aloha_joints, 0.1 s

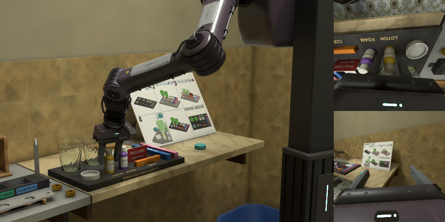R joints -27 80 -45 82 65 52 -95, 358 -406 1039, 70 71 -7, 71 -70 -3, 110. L joints -45 31 37 95 -51 -27 45, 243 529 864, 32 5 -95, -15 99 0, 44. Torso joints 901. Base. Camera -1122 1030 1290, 87 -45 -18, -46 -89 0
[-0.789, 0.543, 0.652, 1.652, -0.891, -0.466, 0.785, 0.40, -0.471, 1.398, -0.780, 1.425, 1.128, 0.909, -1.653, 1.00, 0.901, 0.000, 0.000, 0.000]

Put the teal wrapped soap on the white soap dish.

[-0.802, 0.544, 0.673, 1.677, -0.914, -0.470, 0.807, 0.40, -0.471, 1.398, -0.780, 1.425, 1.128, 0.910, -1.653, 1.00, 0.901, 0.000, 0.000, 0.000]
